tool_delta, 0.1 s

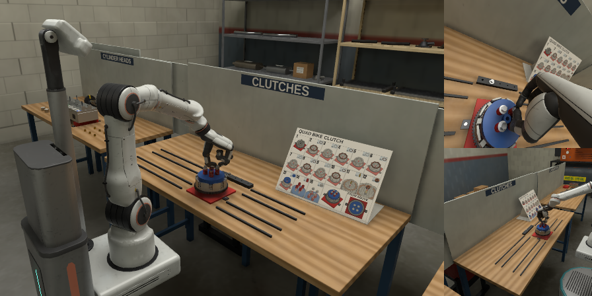R -8 634 1401, -4 100 -1, 94 4 33, 0, tips 25 51 154, 26 79 156, 9 64 89, -15 61 80, -32 60 73. Base. Camera 755, 1 36 93, 100 -2 0

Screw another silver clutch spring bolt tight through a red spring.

R501499501511503546501t502518491i504482490m500500500r500500500l501500500 B500500500
